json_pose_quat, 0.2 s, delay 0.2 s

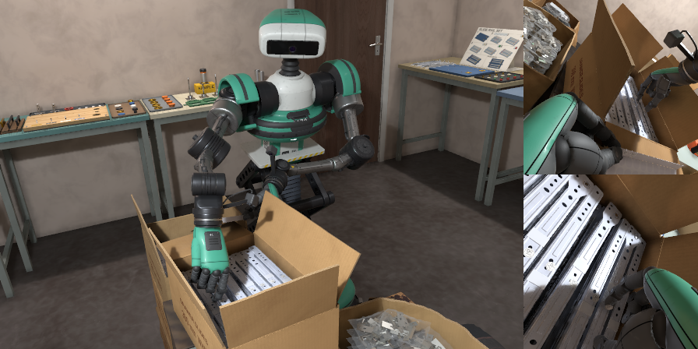R 648 -541 898, -26 -23 -94, 96 -10 -24, 19, tips 15 26 124, 21 78 125, 7 43 74, -10 41 65, -22 40 59. L 447 -361 923, 15 -97 -21, -98 -18 11, 0, tips 15 -44 124, 16 -52 126, 7 -45 63, -10 -43 56, -22 -42 51. Base. Camera 1391 -742 1483, -83 38 -40, 44 90 -5
{"right": {"position": [0.648, -0.541, 0.898], "rotation": [0.007, -0.721, -0.671, 0.175], "gripper": 0.019, "thumb": [0.015, 0.026, 0.124], "index": [0.021, 0.078, 0.125], "middle": [0.007, 0.043, 0.074], "ring": [-0.010, 0.041, 0.065], "little": [-0.022, 0.040, 0.059]}, "left": {"position": [0.447, -0.361, 0.923], "rotation": [0.436, 0.619, -0.471, 0.453], "gripper": 0.000, "thumb": [0.015, -0.044, 0.124], "index": [0.016, -0.052, 0.126], "middle": [0.007, -0.045, 0.063], "ring": [-0.010, -0.043, 0.056], "little": [-0.022, -0.042, 0.051]}, "base": [0.000, 0.000, 0.000]}

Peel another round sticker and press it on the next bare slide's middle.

{"right": {"gripper": 0.018, "thumb": [0.014, 0.030, 0.125], "index": [0.021, 0.080, 0.125], "middle": [0.007, 0.043, 0.073]}, "left": {"position": [0.446, -0.361, 0.923], "rotation": [0.435, 0.620, -0.471, 0.453], "thumb": [0.019, -0.069, 0.111], "index": [0.022, -0.026, 0.112], "ring": [-0.011, -0.042, 0.056], "little": [-0.021, -0.042, 0.051]}}
